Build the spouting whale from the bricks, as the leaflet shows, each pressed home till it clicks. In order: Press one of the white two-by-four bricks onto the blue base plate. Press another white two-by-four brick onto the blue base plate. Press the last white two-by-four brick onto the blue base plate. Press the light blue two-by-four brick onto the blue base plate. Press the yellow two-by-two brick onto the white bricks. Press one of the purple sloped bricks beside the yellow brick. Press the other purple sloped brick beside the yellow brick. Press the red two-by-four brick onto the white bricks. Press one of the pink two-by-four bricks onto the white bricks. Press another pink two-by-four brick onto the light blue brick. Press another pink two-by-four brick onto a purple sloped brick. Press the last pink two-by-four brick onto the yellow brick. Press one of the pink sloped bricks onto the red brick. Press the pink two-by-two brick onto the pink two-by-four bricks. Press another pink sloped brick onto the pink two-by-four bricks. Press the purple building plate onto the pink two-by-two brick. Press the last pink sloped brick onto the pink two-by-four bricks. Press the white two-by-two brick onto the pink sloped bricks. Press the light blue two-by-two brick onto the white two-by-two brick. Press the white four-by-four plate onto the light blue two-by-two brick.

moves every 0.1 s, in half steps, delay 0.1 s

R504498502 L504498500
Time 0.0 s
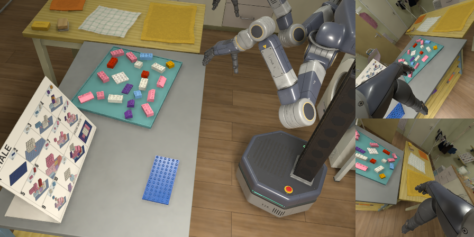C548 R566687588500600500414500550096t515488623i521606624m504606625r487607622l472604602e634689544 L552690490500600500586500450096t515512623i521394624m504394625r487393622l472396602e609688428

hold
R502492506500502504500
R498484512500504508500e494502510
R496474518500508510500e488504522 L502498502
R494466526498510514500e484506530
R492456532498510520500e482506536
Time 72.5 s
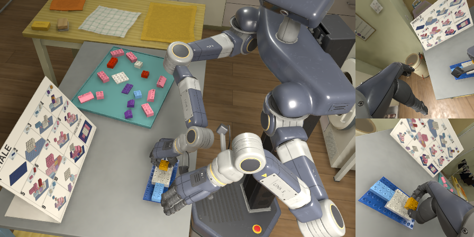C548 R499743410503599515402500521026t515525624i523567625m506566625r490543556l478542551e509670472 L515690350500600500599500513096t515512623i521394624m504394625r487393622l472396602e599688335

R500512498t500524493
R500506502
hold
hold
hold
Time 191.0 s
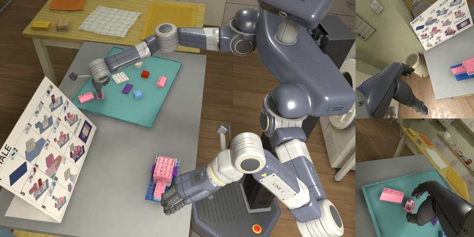C548 R425748510500600500475500597047t515516624i524577625m506578625r490540566l478539559e499684524 L515690350500600500599500513096t515512623i521394624m504394625r487393622l472396602e598688335

R502520502t500508499i500494499m500493499r500500499l500500499
R502512502t500497500i501500500m500499500r500500501l500500501
R502504502i500501500
Rt500496501m500502501
hold
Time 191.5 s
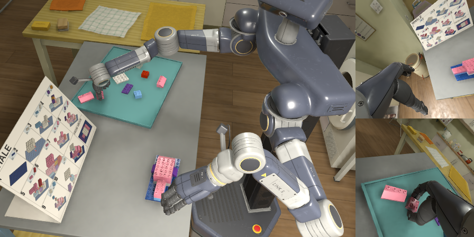C548 R424753510500600500475500597041t515519624i524575625m506575625r490540566l479539559e499687522 L515690350500600500599500513096t515512623i521394624m504394625r487393622l472396602e598688335

hold
Rt500506500i500496500m500495500
R504500502
Rt500506500m500495500
R502500502t500504500i500496500m500495500
Rt500504500m500495500
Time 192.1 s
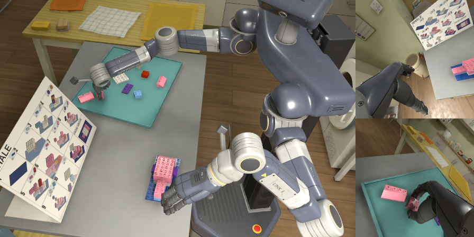C548 R425753510500600500475500597033t515524624i524572625m506571625r490540566l479539560e499687523 L515690350500600500599500513096t515512623i521394624m504394625r487393622l472396602e598688335

Rt500504500i500496501m500494500
Rt500499500i500496501m500500499
Rt500501500i500499500m500498499
Rt500511497i499497498m500494498r500500499l500500499
Rt502522494i499493497m499490497r500500497l500500497
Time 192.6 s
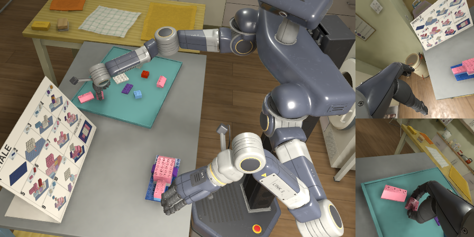C548 R425753510500600500475500597030t515523625i524568626m507568625r490540566l479539560e499687522 L515690350500600500599500513096t515512623i521394624m504394625r487393622l472396602e598688335

Rt502528491i499489497m499487496
Rm499487495r500500497l501500497
R504490502t502525492i499488497r500500497l501501498
R504474502l501501498
R506458496500498500500r500500497l500500498
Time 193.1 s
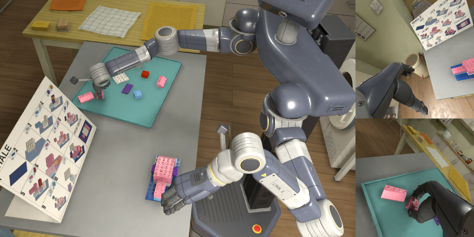C548 R425752510500600500475500597026t515526624i524568625m506567625r490540561l479540555e499687523 L515690350500600500599500513096t515512623i521394624m504394625r487393622l472396602e598688335

R512446486500492500500
R526452462500486500500r500501497l500500498
R542468434500482500500e502480510
R550482416500478500500e500486498
R554488410500476500500r500501498l500501498e498496488
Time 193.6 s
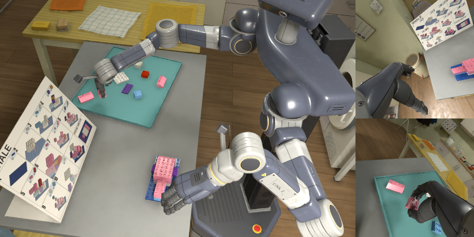C548 R431741499499600500463500593026t515526624i524568625m506567625r490541558l479540553e499681527 L515690350500600500599500513096t515512623i521394624m504394625r487393622l472396602e598688335

R556492410500476498500e496498478
R556494410500476498500e496498472
R556494410500476500500r499502499l500501499e496500466
R556492410498476500500e496500462
R556492412498476500500e496500456
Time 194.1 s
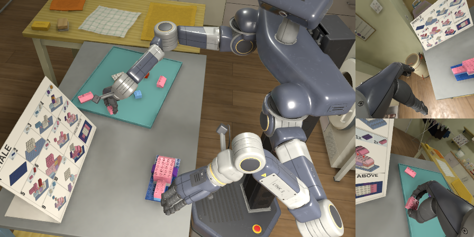C548 R446739473499600501442499582026t515526624i524568625m506567625r490543556l478542551e498680521 L515690350500600500599500513096t515512623i521394624m504394625r487393622l472396602e598688335

R554492410500476500500e498500450
R554492410500476498500e500498446
R556492410500478498500e502496440
R556492410498476500500e504496438
R556492412498476500500
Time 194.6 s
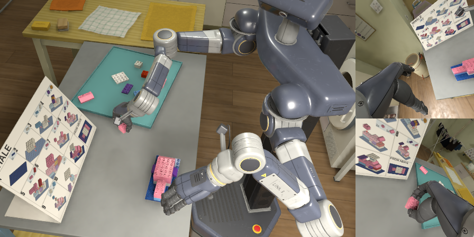C548 R461737447500600500426500567026t515526624i524568625m506567625r490543556l478542550e498679507 L515690350500600500599500513096t515512623i521394624m504394625r487393622l472396602e598688335

R554492412498476500500
R554494412500476500500
R556492410500476500500e520492430
R556492410500476500500e524488430
R554492410500476500500e530496426
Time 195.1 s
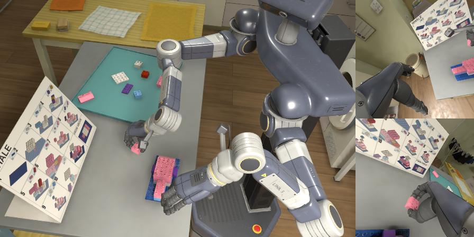C548 R476735421500600500412500548026t515526624i524568625m506567625r490543556l478542550e501679489 L515690350500600500599500513096t515512623i521394624m504394625r487393622l472396602e598688335

R556492412498476500500e532498432
R556492412498476500500e538496430
R554492414500478500500e544494432
R548496422498480500500
R540500436498482500500
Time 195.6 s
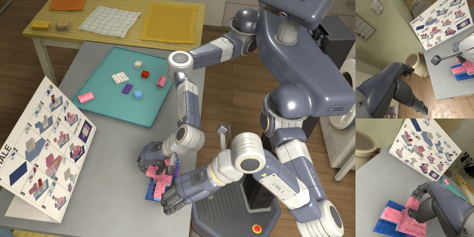C548 R491733396500600500404500527026t515526624i524568625m506567625r490543556l478542550e511677469 L515690350500600500599500513096t515512623i521394624m504394625r487393622l472396602e598688335

R530506456500486500500
R518514476500492500500
R508516490498496502500
R504512498
R502506502
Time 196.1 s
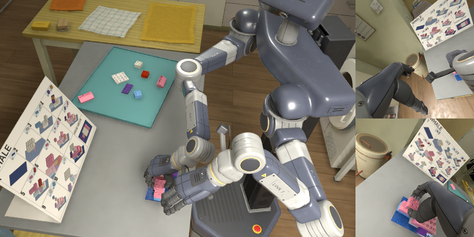C548 R496736387500600500402500518026t515526624i524568625m506567625r490543556l478542550e518679461 L515690350500600500599500513096t515512623i521394624m504394625r487393622l472396602e598688335

hold
hold
hold
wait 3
R502512504500496500500
R502524504500494500500
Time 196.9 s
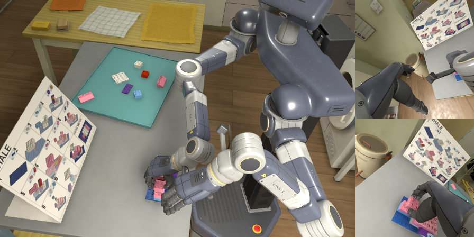C548 R496737387500600500402500518026t515526624i524568625m506567625r490543556l478542550e518679461 L515690350500600500599500513096t515512623i521394624m504394625r487393622l472396602e598688335

R500526504500496500500
R500522502
R502516502
R504508502
hold
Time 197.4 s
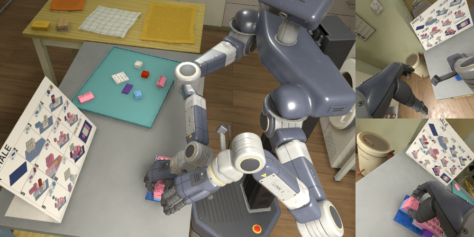C548 R496743387500600500401500515026t515526624i524568625m506567625r490543556l478542550e518683461 L515690350500600500599500513096t515512623i521394624m504394625r487393622l472396602e598688335

R502502502
Re504494496
hold
hold
hold
